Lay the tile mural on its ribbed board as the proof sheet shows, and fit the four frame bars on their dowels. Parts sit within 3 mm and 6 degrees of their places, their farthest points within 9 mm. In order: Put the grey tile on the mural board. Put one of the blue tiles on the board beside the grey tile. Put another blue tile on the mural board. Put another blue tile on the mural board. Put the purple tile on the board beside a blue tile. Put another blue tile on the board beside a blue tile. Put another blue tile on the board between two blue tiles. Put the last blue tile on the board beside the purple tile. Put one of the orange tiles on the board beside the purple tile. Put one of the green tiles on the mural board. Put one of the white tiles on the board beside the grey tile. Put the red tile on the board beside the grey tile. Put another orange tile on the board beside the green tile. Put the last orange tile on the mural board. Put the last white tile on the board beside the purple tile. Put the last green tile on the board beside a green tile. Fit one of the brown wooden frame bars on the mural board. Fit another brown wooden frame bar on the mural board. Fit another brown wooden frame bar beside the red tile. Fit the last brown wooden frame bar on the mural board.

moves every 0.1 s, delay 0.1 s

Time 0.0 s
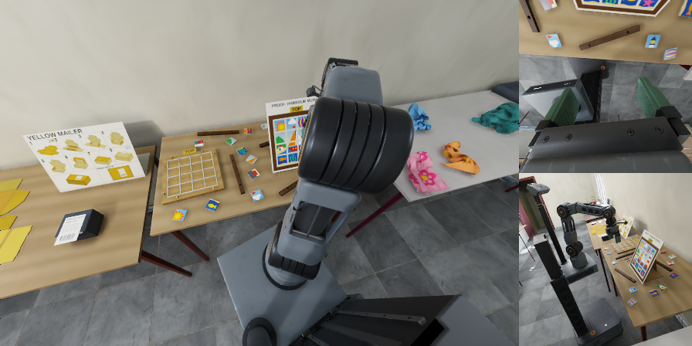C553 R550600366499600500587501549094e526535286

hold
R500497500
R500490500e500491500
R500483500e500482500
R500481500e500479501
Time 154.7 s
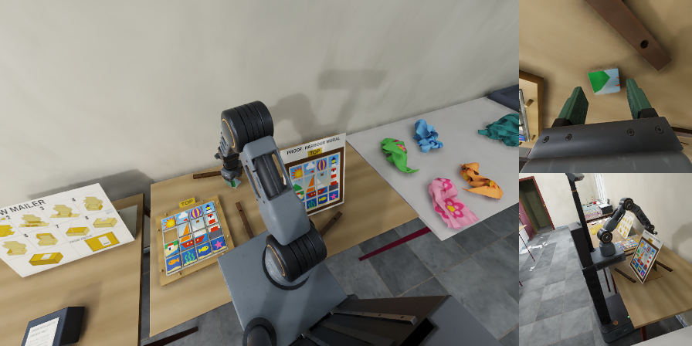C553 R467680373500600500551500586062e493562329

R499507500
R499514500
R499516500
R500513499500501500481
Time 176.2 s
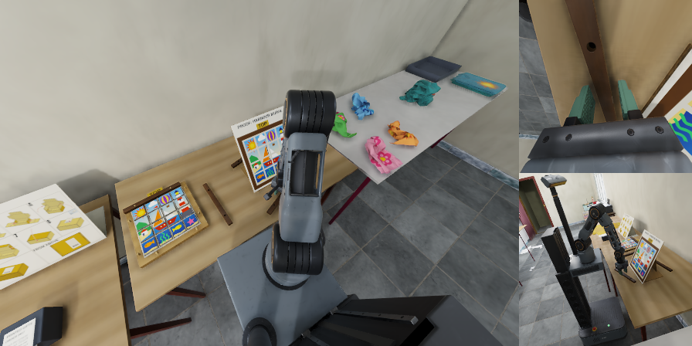C553 R526685355500600500419500559039e525554328

R500504500
hold
hold
R500500500
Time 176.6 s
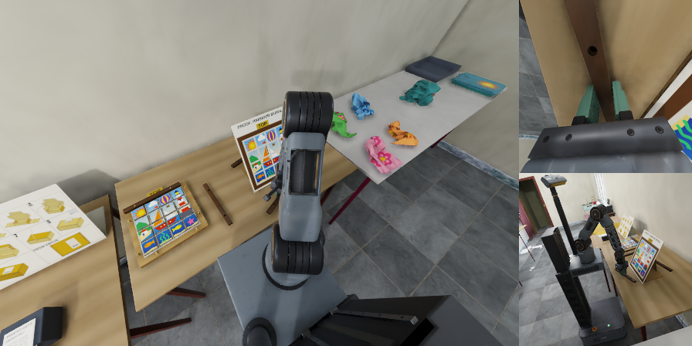C553 R526687355500600500419500559021e525555330

hold
hold
hold
R498494499
R494486498
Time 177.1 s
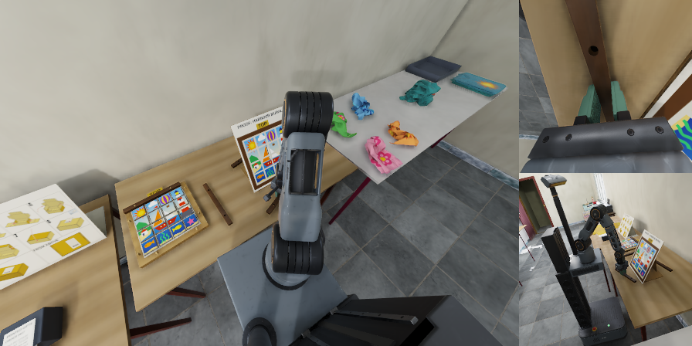C553 R526687355500600500419500559020e525555330

R480478493500502500500
R464474487500503500500
R449477482500504500500
R439483478500505501500
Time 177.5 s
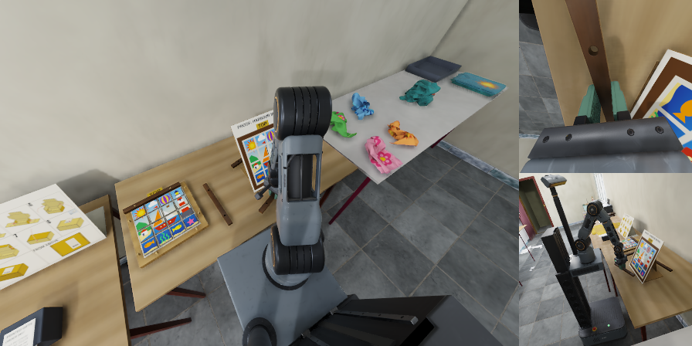C553 R515678351501600501421500561020e520549322

R434491476500506501500
R434496476500506501500
R434499476499506501500
R433500476499506501500
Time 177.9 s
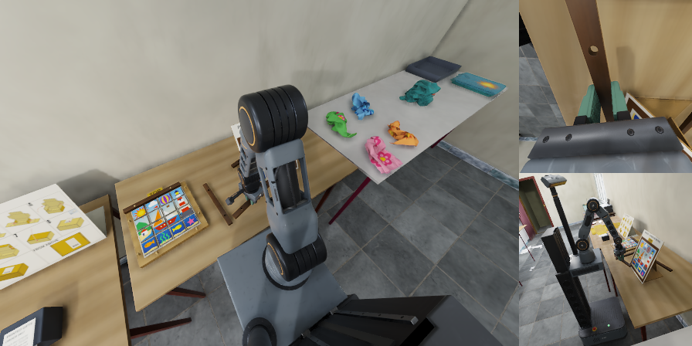C553 R485674339501600500427500569020e502545311

R433501476500506501500
R433501475500506501500
R434500473500505501500
R435500471499505501500
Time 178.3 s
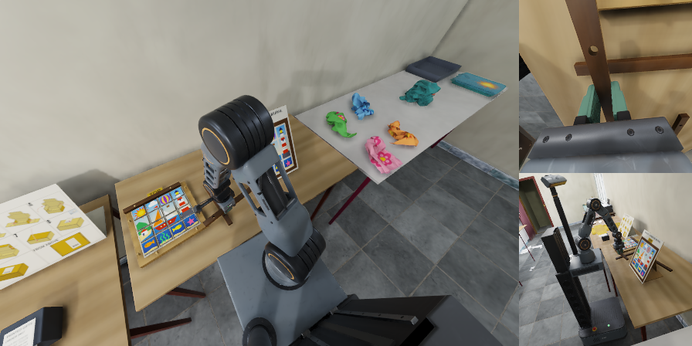C553 R461674330501600501433500574020e491547306

R437500468499504501500
R438500465500504501500
R439501462500504501500
R441503461500504501500
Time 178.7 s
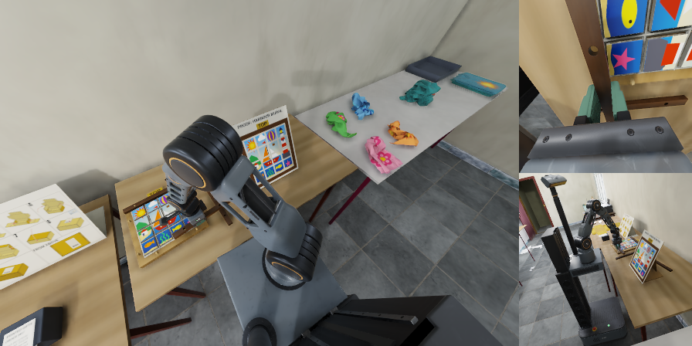C553 R435674315500600501437499578020e479552298

R447505462499503500500
R455505465499503500500
R470505475
R483504485500501501500
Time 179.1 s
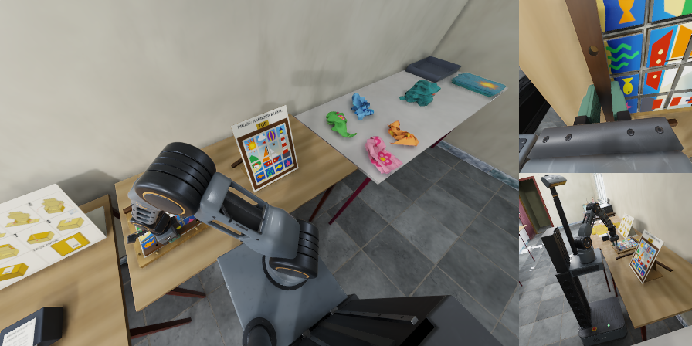C553 R414676300501600500441500581020e468559290

R493503494
hold
hold
hold
hold
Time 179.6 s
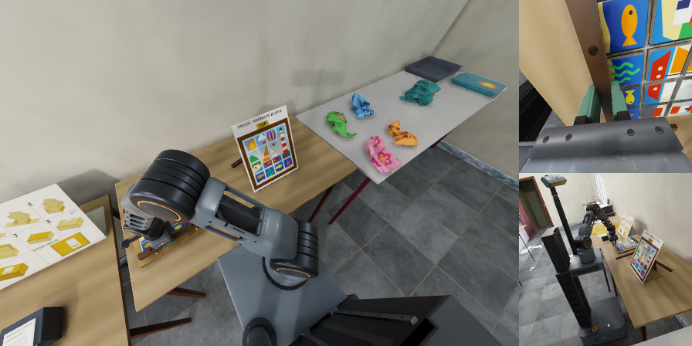C553 R411677297500600500441500581020e465561288

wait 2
R505501498
R509503496
R508503496500501500500
R503503499
R500504500
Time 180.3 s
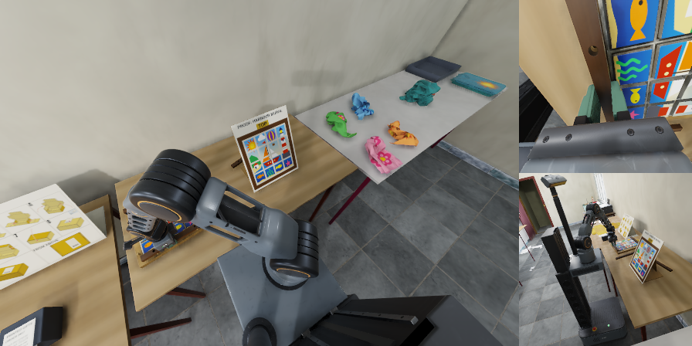C553 R414678296500600500442500582020e465561287

R499505500
R500506500
R500506500
R501504500
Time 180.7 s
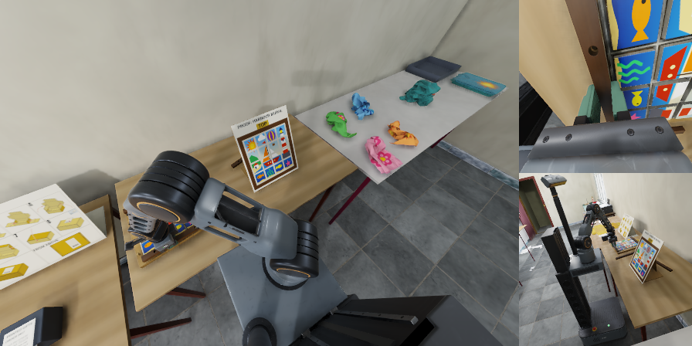C553 R414680296500600501442500581020e464562287

R501503500
hold
hold
R501502500500500500510
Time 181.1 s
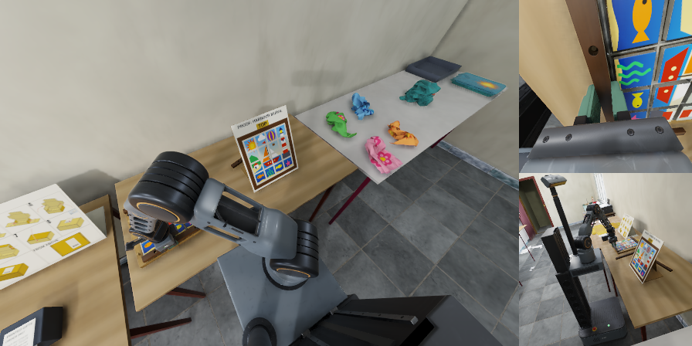C553 R414681296499600500442500581020e464562287

R501502500500500499507
R501502500500500499500
hold
hold
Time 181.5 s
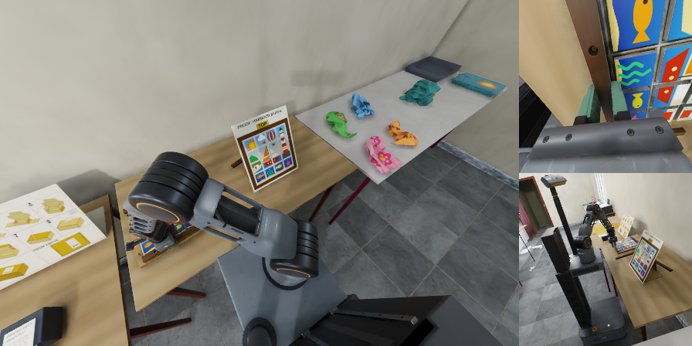C553 R414681296500600500442500581025e464562287

hold
R501498501
R502492502
R505487504
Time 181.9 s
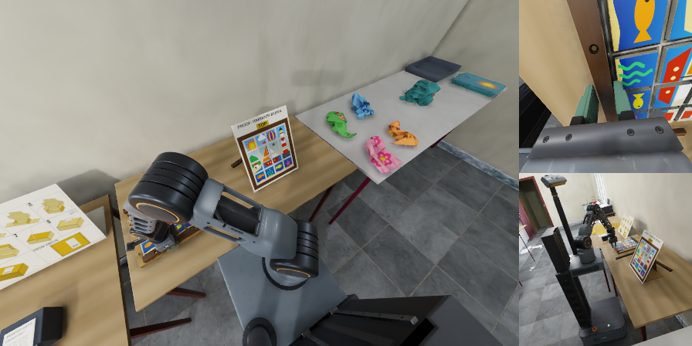C553 R414681296500600500442500581027e464562288

R507490506
R508496506
R505500504
hold
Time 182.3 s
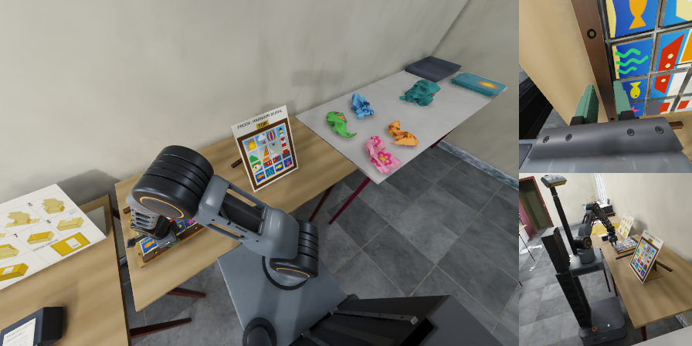C553 R417677298500600500442500581027e467559288

hold
R500500500500500500485
hold
hold
hold
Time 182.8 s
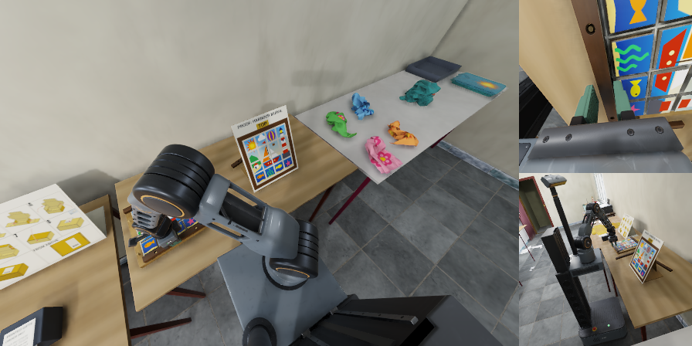C553 R417677299500600500442500581026e467559289

hold
hold
hold
R500504500
R500509500
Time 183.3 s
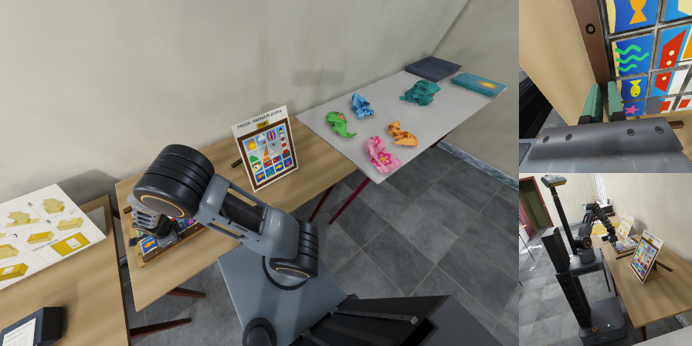C553 R417677299500600500442500581012e467559289

R500512500
R500511500
R500510500
R501514500
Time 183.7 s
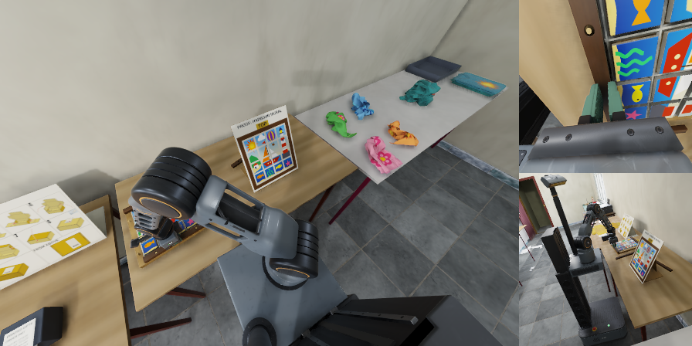C553 R416681299500600500442500581012e464561289

R500515500
hold
hold
R501506500
R501497500
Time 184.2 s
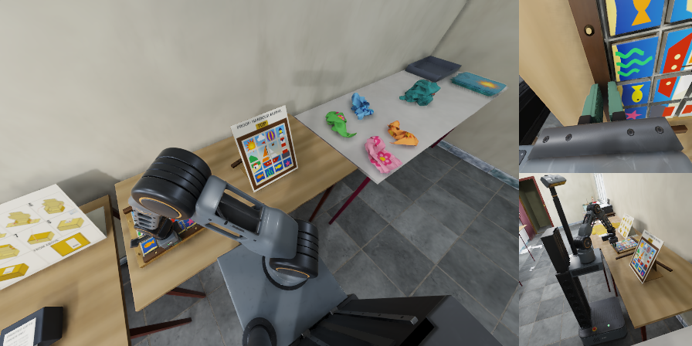C553 R416680299500600500442500581012e465561289

R502493500500501500500
R504489502501503500500
R510488509501511500500
R518486516500520500527
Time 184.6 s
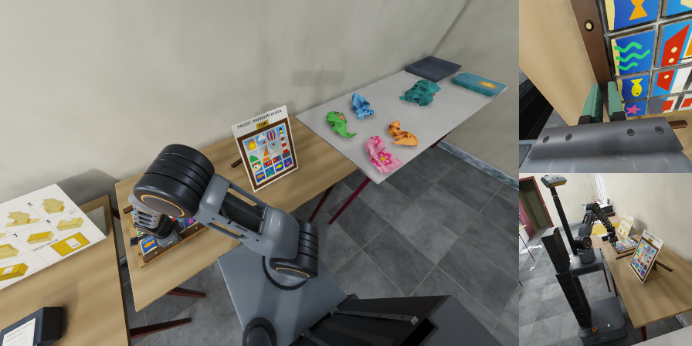C553 R418677299500600500445500583012e467559289

R527487523500529501500
R531491526500534501500
R533496528500536500500
R533498528500536500500
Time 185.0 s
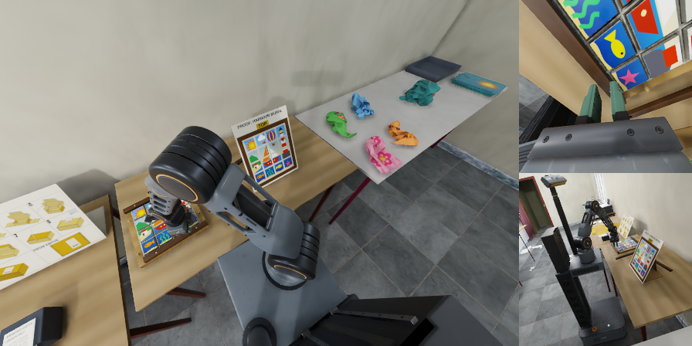C553 R429673309499600500486500599022e474553293

R534500528500536500500
R534500528500537500500
R533500528500537500500
R532500528500536500500
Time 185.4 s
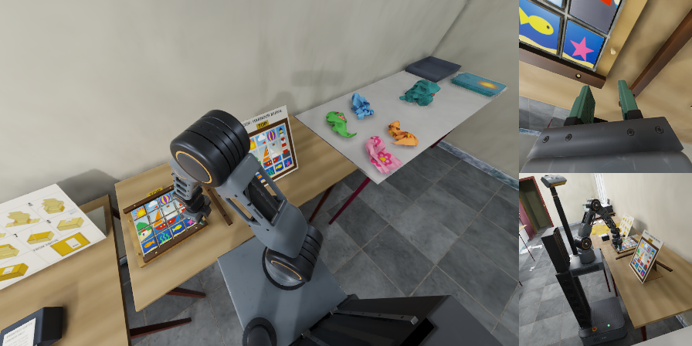C553 R443672322499600500539500592039e482550299

R531501525500533499500
R527500522500529499500
R518500516500520500500
R510500508500511500500
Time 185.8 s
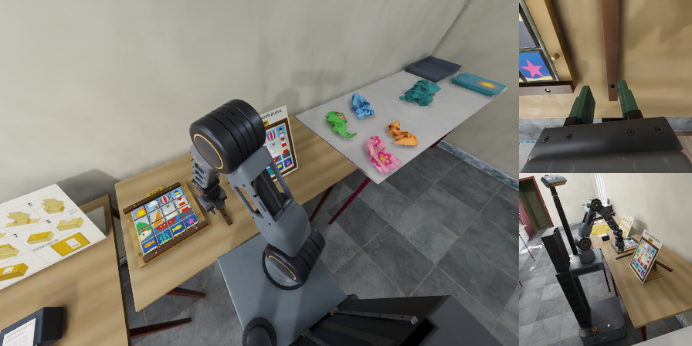C553 R456673332500600500577500563039e489549306

R504500503500505500500
hold
hold
hold
hold
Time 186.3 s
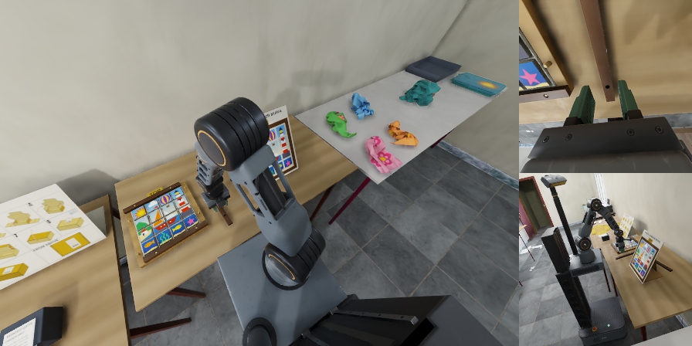C553 R457672333500600500580500560039e489548306

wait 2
R495505507
R490510515
R483516524
R480520529
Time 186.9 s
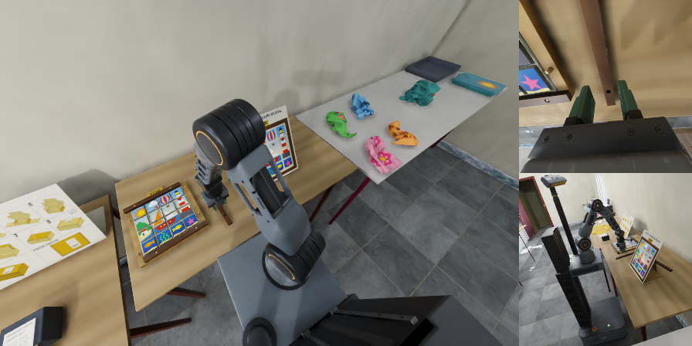C553 R455675336500600500580500560039e487551308

R482522526
R486520520
R491516511501500500500
R496512505501500500472
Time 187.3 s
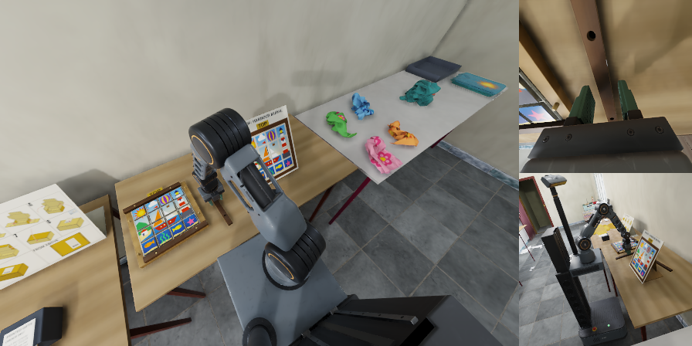C553 R447683346500600499580500560039e480561317

R499508501
hold
R500501500
hold
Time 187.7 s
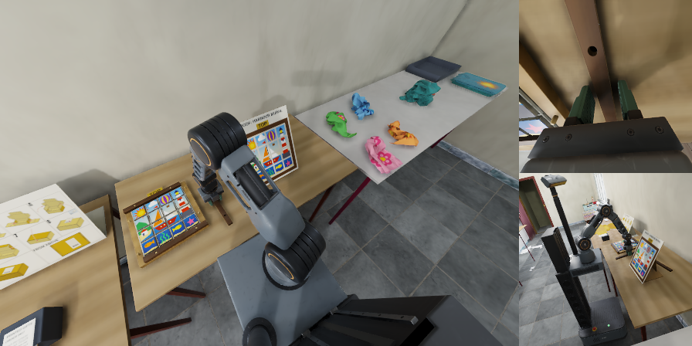C553 R446687348500600500580500560036e478564318

hold
hold
hold
hold
R498494500
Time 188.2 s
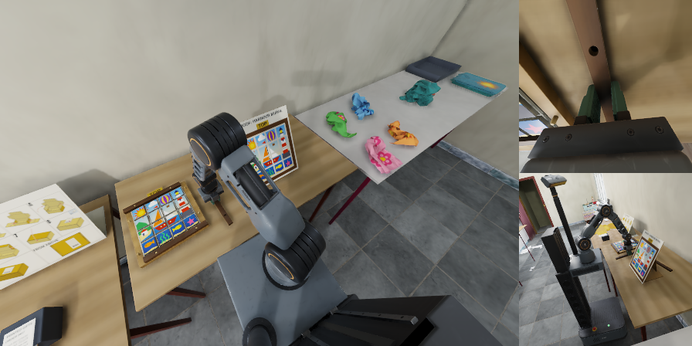C553 R446687348500600500580500560020e478564318

R493487500
R476480501
R457477503500501500500
R444480503
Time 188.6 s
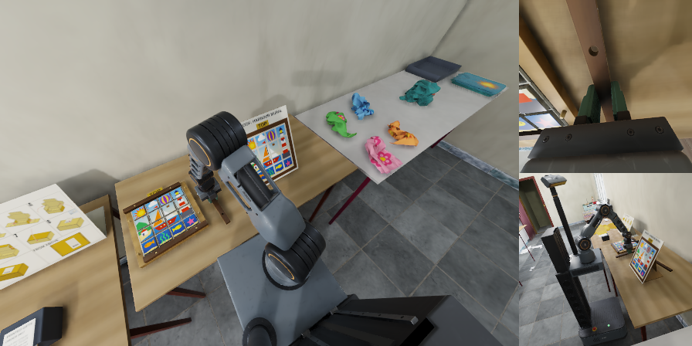C553 R442682348500600500580500560020e478562316

R442487502
R456495502
R475501502
R491502501
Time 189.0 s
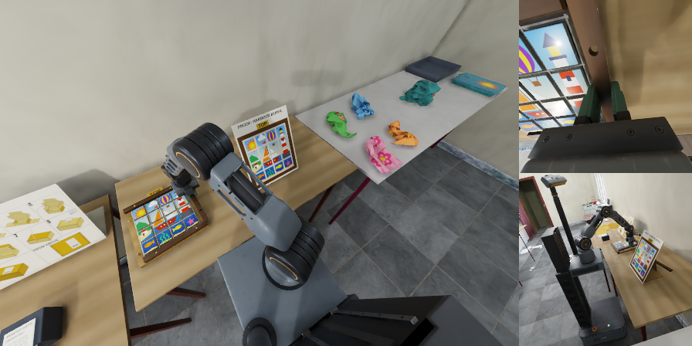C553 R420677348500600500581500559020e471568314

hold
R500500500500501500500
hold
hold
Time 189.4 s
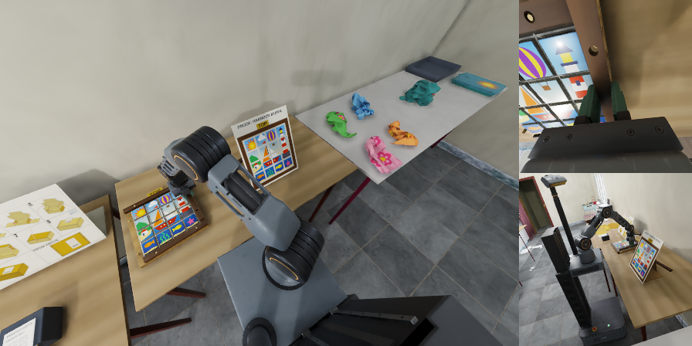C553 R417677349500600500581500559020e469569314

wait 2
R501501500
R501502500
R501503500
R500504500
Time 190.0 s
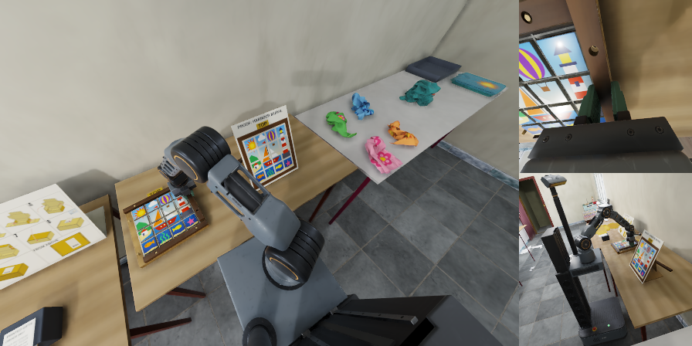C553 R417678349500600500581500558020e469569314

R500504500
R500504500
R500505500
R500506500
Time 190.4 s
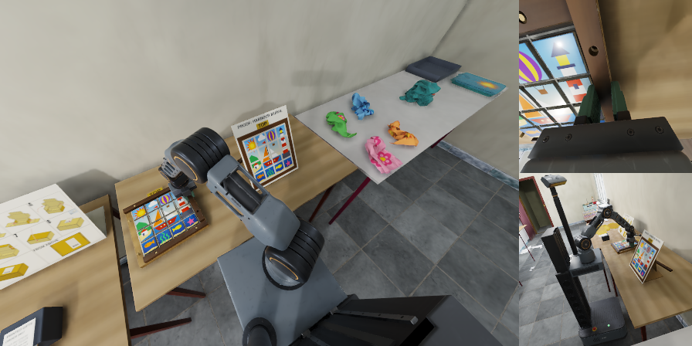C553 R417680349500600500581500558020e468570314

hold
hold
R500502499
hold
